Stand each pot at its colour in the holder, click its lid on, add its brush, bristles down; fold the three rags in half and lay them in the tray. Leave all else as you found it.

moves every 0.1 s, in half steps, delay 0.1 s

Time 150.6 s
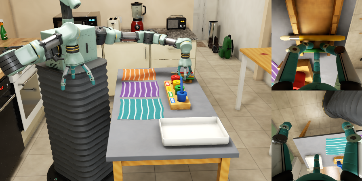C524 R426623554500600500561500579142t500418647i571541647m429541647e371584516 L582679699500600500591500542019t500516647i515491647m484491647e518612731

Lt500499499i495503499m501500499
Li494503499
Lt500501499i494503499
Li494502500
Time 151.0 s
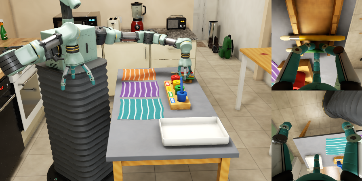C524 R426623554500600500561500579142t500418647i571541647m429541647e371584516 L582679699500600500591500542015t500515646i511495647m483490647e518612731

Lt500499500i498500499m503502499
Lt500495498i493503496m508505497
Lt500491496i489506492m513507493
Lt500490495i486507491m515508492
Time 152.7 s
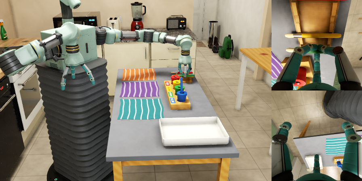C524 R426623554500600500561500579142t500418647i571541647m429541647e371584516 L582671699500600500591500542007t500511644i507499644m484492646e519608732

L497424481486512491500
L497430473479518486500i489503494m515507492
L496436466474524483500
L496442463471528480500
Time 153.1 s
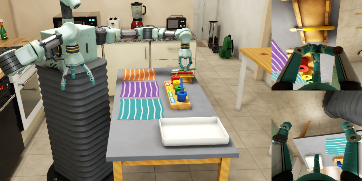C524 R426623554500600500561500579142t500418647i571541647m429541647e371584516 L582660695505600492594498535007t500511644i507500644m484492646e517604736

L496444460470528479500
L496444460470528479500
L496446457469528477500
L494448457470528479500
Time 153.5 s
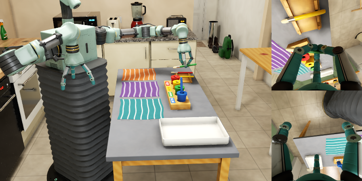C524 R426623554500600500561500579142t500418647i571541647m429541647e371584516 L582650688514595473598491520007t500511644i507500644m484492646e513604742

L492454456470528479500
L490458453470528479500m514509493
L488464451468528480500
L487468453468528480500
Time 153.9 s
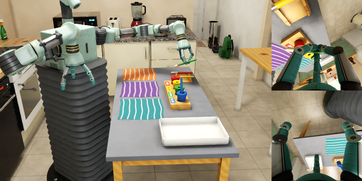C524 R426623554500600500561500579142t500418647i571541647m429541647e371584516 L581643680520587454598481506007t500511644i507500644m484492646e511604746

L485472454467528479500
L484478452469528477500
L481484452470528479500
L481486452470528479500
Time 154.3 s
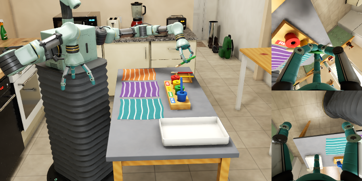C524 R426623554500600500561500579142t500418647i571541647m429541647e371584516 L579639671520574436595469494007t500511644i507500644m484492647e509605748

L480488451470528479500
L478492449470528479500
L477494448470528479500
L476496446468528480500i489501494
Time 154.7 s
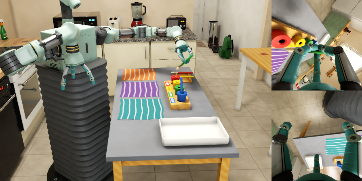C524 R426623554500600500561500579142t500418647i571541647m429541647e371584516 L576637662517559421589456486007t500511644i507500644m484492647e508608749

L477496448467528479500
L479496447469528477500
L479498447470526479500
L477496445470526479500
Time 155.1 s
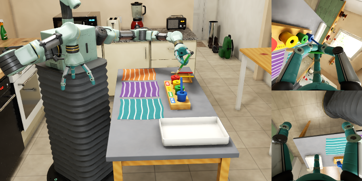C524 R426623554500600500561500579142t500418647i571541647m429541647e371584516 L573636653509542410579442481007t500511644i506500644m484492647e509614746

L476496446470526479500
L476496446470528479500
L477496445470528479500
L477498445470528479500
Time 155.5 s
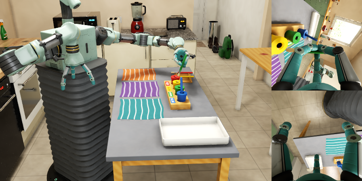C524 R426623554500600500561500579142t500418647i571541647m429541647e371584516 L569636644498525403568430480007t500511644i506500644m484492647e511623739

L479496444469528477500
L479498447470528479500
L478496449471526480500
L482500457477522483500i489500495m515509492
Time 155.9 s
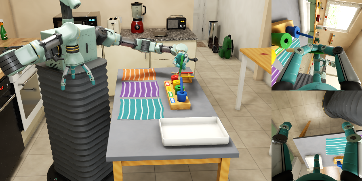C524 R426623554500600500561500579142t500418647i571541647m429541647e371584516 L565635634484509402556419484007t500511644i506500644m484492647e514631728

L486504467482516486500
L490512480489510491500
L492518491
L494516497
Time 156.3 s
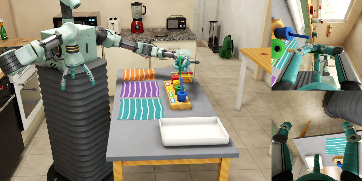C524 R426623554500600500561500579142t500418647i571541647m429541647e370584516 L563637629475500403548413488007t500510644i506499644m484492647e516634721

hold
hold
hold
hold
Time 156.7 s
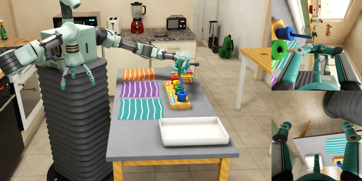C524 R426623554500600500561500579142t500418647i571541647m429541647e370584516 L563639629475500403548413488007t500510644i506499644m484492647e515635720

L497504500
L499512499
L499520499
L499522499
L497522500
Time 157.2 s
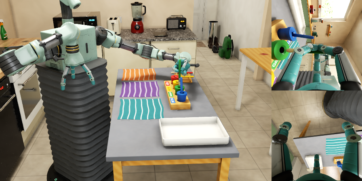C524 R426623554500600500561500579142t500418647i571541647m429541647e370584516 L563641628475500403548413488007t500510644i506499644m484492647e515636719

L497522500
L497520500
L497520500
L497522500
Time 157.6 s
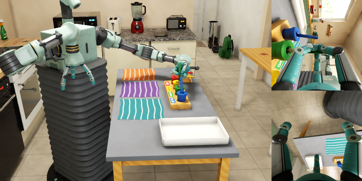C524 R426623554500600500561500579142t500418647i571541647m429541647e370584516 L563645628475500403548413488007t500510644i506499644m484492647e515638718

L497522500
L496522501
L496518501
L496512501
